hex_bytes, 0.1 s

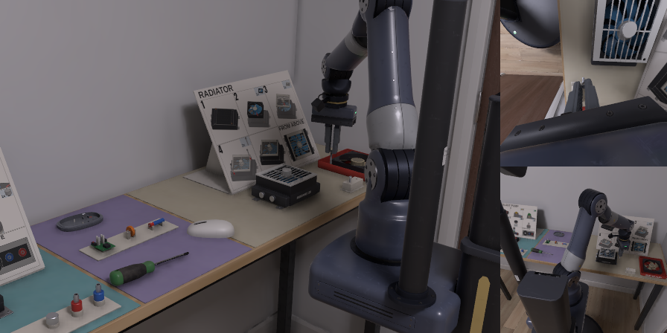R 238 556 1696, 0 100 0, -93 1 37, 8. Base. Camera 692, 1 34 94, 100 -3 0

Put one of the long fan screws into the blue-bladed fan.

8E18A88048087F86D5FFF800800800
